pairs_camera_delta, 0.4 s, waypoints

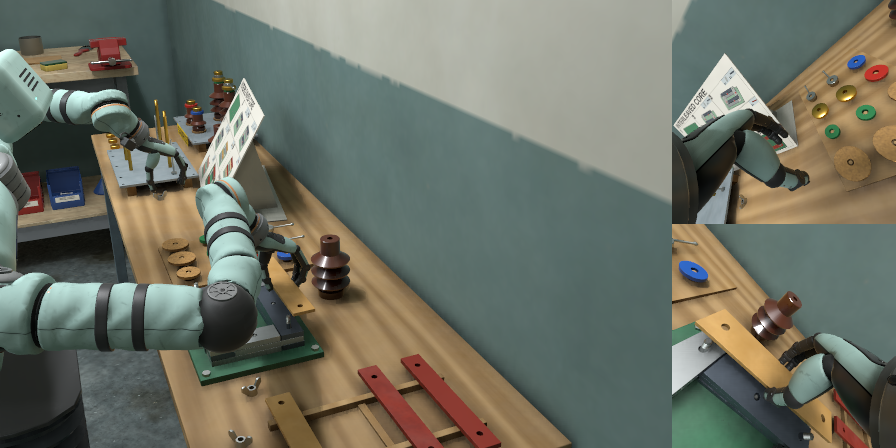R -96 105 1297, 3 91 41, 92 -18 34, 34, tips 12 16 104, 18 62 105, 3 63 105. L -369 -89 1573, 2 92 40, -80 25 -54, 53, tips 13 -7 104, 17 -72 105, 3 -72 105. Base. Camera 1493, -2 -92 -40

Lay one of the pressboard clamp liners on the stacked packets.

R: position x=-11 y=+4 z=-3 grip=-15 thumb thumb_x=+3 thumb_y=+24 thumb_z=-7 index index_x=-1 index_y=-16 index_z=-4 middle middle_x=+0 middle_y=-8 middle_z=-2 | L: position x=+0 y=+0 z=+0 grip=+1 thumb thumb_x=+0 thumb_y=+0 thumb_z=+0 index index_x=+0 index_y=+0 index_z=+0 middle middle_x=+0 middle_y=+0 middle_z=+0
